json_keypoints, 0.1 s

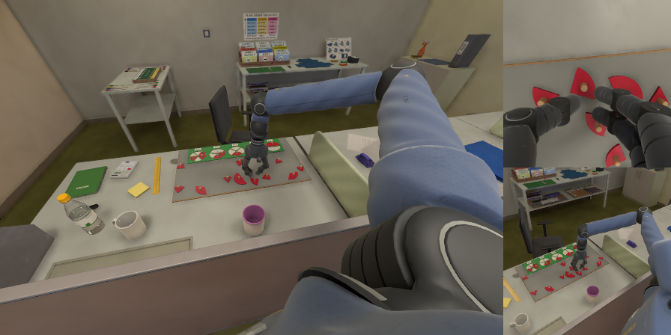R 692 -445 72, 4 6 -100, 51 86 7, 15, tips 0 -20 177, 15 18 178, -15 18 178. Base. Head -34 42. Camera 124 -55 723, 62 -41 -67, -55 -83 0
{"arm": {"points": [687.0, -452.5, 191.7, 683.2, -460.1, 70.8, 700.9, -430.0, 73.4], "thumb": [0.0, -19.6, 176.7], "index": [15.2, 18.1, 177.9], "middle": [-15.2, 17.8, 178.0]}, "base": [0.0, 0.0, 0.000], "head": [-0.586, 0.729]}

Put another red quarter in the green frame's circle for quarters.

{"arm": {"points": [684.7, -453.9, 186.6, 680.2, -461.3, 65.6, 698.0, -430.5, 68.3], "thumb": [0.0, -20.0, 176.6], "index": [15.2, 18.3, 177.9], "middle": [-15.2, 17.3, 178.0]}, "head": [-0.583, 0.727]}
